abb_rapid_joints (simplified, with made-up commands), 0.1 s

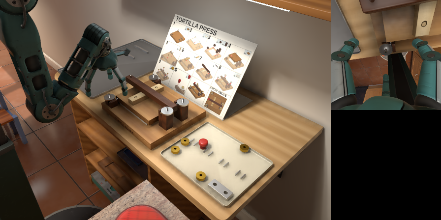R joints 6 -6 142 32 -105 146, 352 33 113, -1 1 -100, -70 -72 0, 135, tips 0 -77 154, 65 38 154, -65 38 154. Torso joints 749. Base. Camera -172 -780 723, 57 55 -61, 69 -72 -1
MoveAbsJ [5.7,-6.0,142.2,32.0,-105.4,145.9], v10, fine, tool0;
g_MoveTo 135.3;
Set_thumb [0.0,-77.2,154.1];
Set_index [65.1,37.6,153.9];
Set_middle [-65.4,37.7,154.1];
Set_torso [749.1];
Set_base [0.0,0.0,0.0];

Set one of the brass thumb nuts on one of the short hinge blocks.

g_MoveTo 147.8;
Set_thumb [0.0,-84.2,152.2];
Set_index [73.1,42.4,152.7];
Set_middle [-73.3,42.5,152.9];
